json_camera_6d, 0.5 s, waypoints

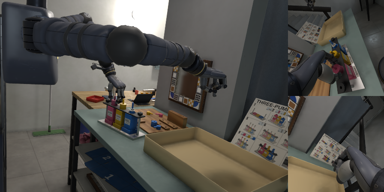R 276 -7 910, 27 88 39, 88 -39 28, 0, tips 21 44 80, 18 47 124, 6 44 75, -10 40 66, -22 39 60. L -157 25 1242, -13 97 22, -83 -23 51, 26, tips 16 -27 124, 24 -67 125, 6 -68 125, -10 -41 57, -22 -41 52. Base. Camera 456, 12 -97 -22
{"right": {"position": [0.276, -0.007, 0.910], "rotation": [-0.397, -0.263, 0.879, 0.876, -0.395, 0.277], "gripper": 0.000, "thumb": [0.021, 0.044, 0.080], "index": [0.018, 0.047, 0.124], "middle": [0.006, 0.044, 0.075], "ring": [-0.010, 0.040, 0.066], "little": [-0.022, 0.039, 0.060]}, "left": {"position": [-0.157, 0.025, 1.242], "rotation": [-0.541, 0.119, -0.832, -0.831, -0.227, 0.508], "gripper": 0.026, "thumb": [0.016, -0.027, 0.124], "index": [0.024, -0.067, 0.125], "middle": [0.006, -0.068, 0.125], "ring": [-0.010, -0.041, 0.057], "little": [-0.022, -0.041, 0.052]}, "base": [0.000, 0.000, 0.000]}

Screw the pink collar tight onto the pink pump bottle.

{"right": {"position": [0.276, -0.008, 0.910], "rotation": [-0.397, -0.263, 0.879, 0.876, -0.395, 0.278], "gripper": 0.000, "thumb": [0.021, 0.044, 0.080], "index": [0.018, 0.047, 0.124], "middle": [0.006, 0.044, 0.075], "ring": [-0.010, 0.040, 0.066], "little": [-0.023, 0.039, 0.061]}, "left": {"position": [-0.156, 0.025, 1.241], "rotation": [-0.416, 0.147, -0.897, -0.900, -0.205, 0.384], "gripper": 0.025, "thumb": [0.016, -0.026, 0.124], "index": [0.024, -0.068, 0.125], "middle": [0.006, -0.069, 0.125], "ring": [-0.010, -0.041, 0.056], "little": [-0.022, -0.042, 0.051]}, "base": [0.000, 0.000, 0.000]}
